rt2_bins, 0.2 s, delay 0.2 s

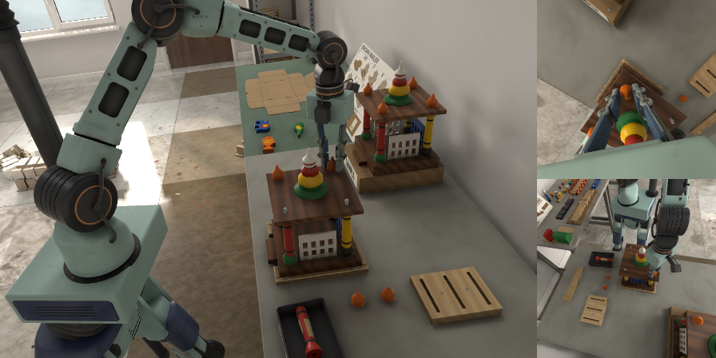R 499 320 215, 1 1 -100, 88 -47 1, 27. Base. Camera 471 -565 765, -13 82 -55, 99 9 -10

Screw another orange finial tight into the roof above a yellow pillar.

0 127 128 126 127 130 171 187 128 128 128
